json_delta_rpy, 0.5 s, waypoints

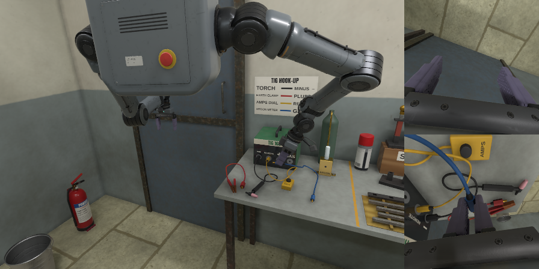R 367 -350 871, 4 40 -91, -99 10 0, 15. L 568 298 943, 0 0 -100, 0 100 0, 94. Base. Camera -659 -318 1379, 89 29 -34, 29 -96 -6

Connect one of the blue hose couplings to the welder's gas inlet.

{"right": {"position": {"x": 13.0, "y": -5.1, "z": -1.4}, "rotation": {"roll": 0.0, "pitch": 0.0, "yaw": -45.0}, "grip": 0.00}, "left": {"position": {"x": 0.1, "y": -0.1, "z": 0.0}}, "base": {"forward": 0.0, "left": 0.2, "turn_left": 0.0}}
